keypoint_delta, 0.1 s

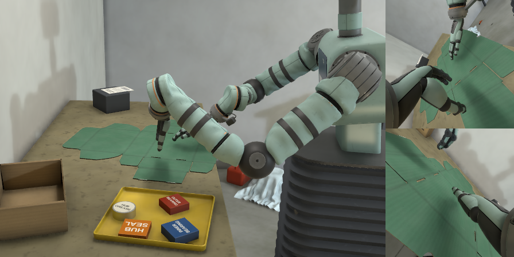R 36 528 1307, -8 100 1, -99 -8 15, 19, tips 47 87 62, 22 118 84, 4 120 94. L -75 454 1147, -12 99 1, 2 1 -100, 60, tips 13 -3 105, 18 -75 106, 4 -75 105. Base. Camera 537, 1 34 94, 100 -4 0

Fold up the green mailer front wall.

R504471509505500500496499501t500500500i500502498m500506495 L500500500t500500500i500500500m500500500 B500500500
